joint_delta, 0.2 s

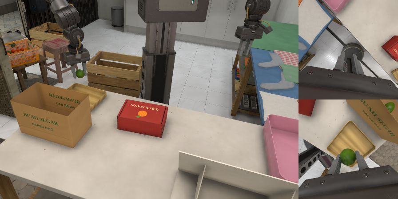R joints 70 93 -98 123 -66 -12 -83, 254 -530 956, -2 2 -100, 34 -94 -3, 42. L joints 118 30 -121 121 -64 13 -1, 458 221 1122, 0 0 -100, 2 -100 0, 22. Torso joints 864. Base. Camera 1322 -483 1533, -79 24 -57, 25 97 6

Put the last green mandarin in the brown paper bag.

R530495552418432569367495 L500500500499500500500500 B500500500
